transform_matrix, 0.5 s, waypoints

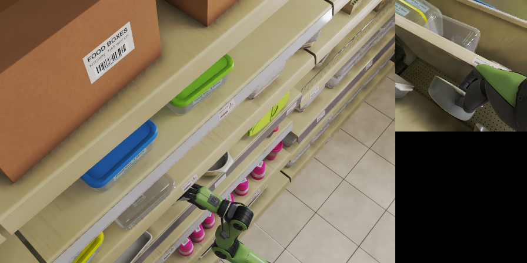R 530 -377 117, 81 -31 -50, 47 -18 86, 5, tips 16 36 123, 20 58 125, 6 56 125, -12 62 122. Camera 411 221 1579, 6 -51 -86, -99 -10 -1
matrix: 0.358 0.469 0.808 0.530 0.934 -0.181 -0.309 -0.377 0.002 0.865 -0.502 0.117; gripper: 0.005; thumb: 0.016 0.036 0.123; index: 0.020 0.058 0.125; middle: 0.006 0.056 0.125; ring: -0.012 0.062 0.122

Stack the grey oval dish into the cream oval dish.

matrix: 0.358 0.451 0.818 0.529 0.934 -0.170 -0.315 -0.373 -0.004 0.876 -0.482 0.121; gripper: 0.000; thumb: 0.021 0.074 0.102; index: 0.020 0.033 0.113; middle: 0.005 0.043 0.118; ring: -0.012 0.056 0.119
